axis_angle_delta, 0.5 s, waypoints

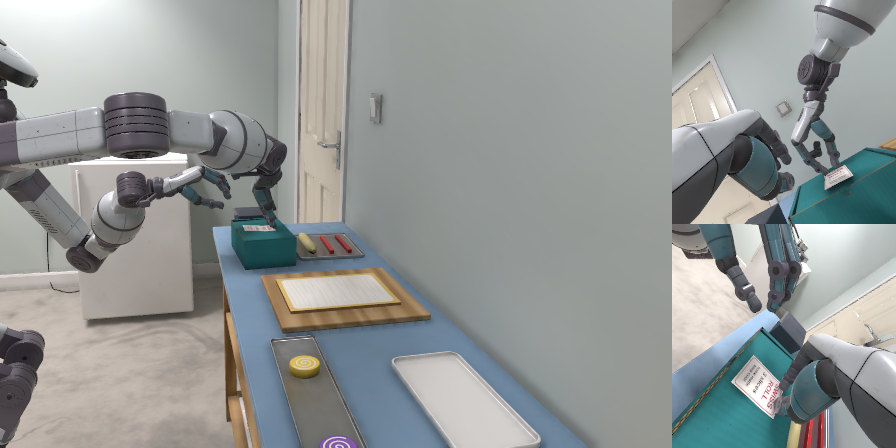R 853 -77 107, 25 -2 -97, 4 100 -1, 3, tips 22 41 153, 24 75 156, 9 54 93. L 721 -7 163, 82 -3 -57, -57 1 -82, 14, tips 22 -41 153, 30 -75 155, 6 -75 154. Base. Camera 459 -1631 531, 35 90 -26, 94 -35 3

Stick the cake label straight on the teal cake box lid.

right position: 0.0 -0.1 -1.3; rotation: -0.81 0.51 0.28 1.2; gripper: 0.7; index: -0.1 0.7 0.0; middle: 0.0 0.0 0.0
left position: -0.8 6.8 3.3; rotation: 0.18 0.81 0.56 0.2; gripper: 1.4; thumb: 0.0 0.0 0.0; index: 0.0 0.0 0.0; middle: 0.0 0.0 0.0
base: 0.0 0.0 0.0
